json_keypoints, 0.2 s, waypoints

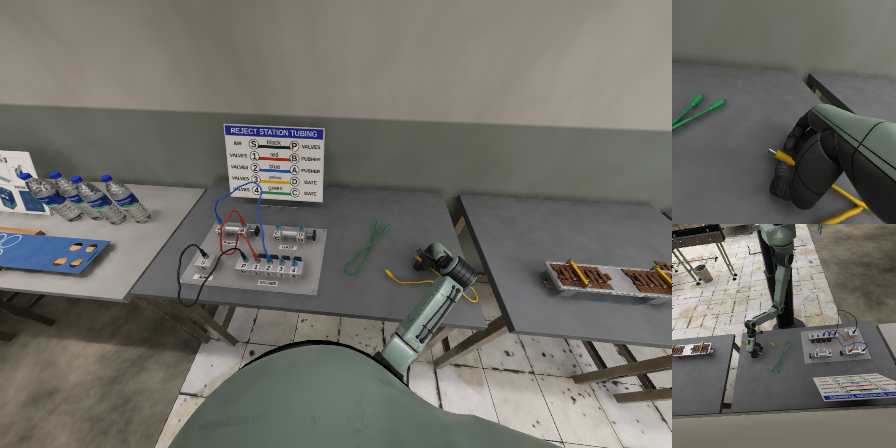R 483 -452 -2, 33 24 -91, 59 -81 0, 10, tips 23 36 128, 24 77 130, 8 52 89, -14 48 80. Base. Head -15 48. Camera 106 -20 737, 65 -17 -74, -26 -97 0
{"arm": {"points": [443.8, -480.9, 107.3, 474.5, -439.9, -2.3, 492.0, -463.9, -2.3], "thumb": [22.7, 36.0, 128.4], "index": [23.7, 77.4, 130.5], "middle": [7.8, 52.1, 89.1], "ring": [-13.5, 48.4, 79.8]}, "base": [0.0, 0.0, 0.000], "head": [-0.258, 0.836]}

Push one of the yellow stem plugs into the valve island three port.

{"arm": {"points": [443.9, -480.9, 106.7, 476.6, -442.7, -2.8, 490.2, -461.2, -2.8], "thumb": [21.6, 40.6, 128.4], "index": [23.7, 72.9, 130.4], "middle": [7.5, 52.1, 89.1], "ring": [-13.5, 48.4, 79.9]}}
